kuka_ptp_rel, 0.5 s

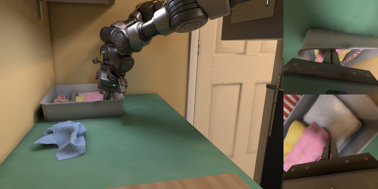R joints 84 29 -118 65 -59 -10 -20, 647 -387 67, 21 -23 -95, -53 -85 9, 4. L joints 74 -21 -111 33 -38 0 64, 631 -185 66, 32 -40 -86, 95 15 28, 3. Torso joints 785. Base. Camera 617 674 301, -16 -96 -24, -99 16 0

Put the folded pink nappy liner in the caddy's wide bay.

R: PTP_REL {A1 0.09, A2 -0.15, A3 -0.08, A4 0.16, A5 -0.41, A6 -0.28, A7 0.29}
R: GRIP(13.5)
L: PTP_REL {A1 -0.03, A2 -0.30, A3 -0.08, A4 -0.64, A5 -0.30, A6 0.95, A7 -0.39}
L: GRIP(12.3)
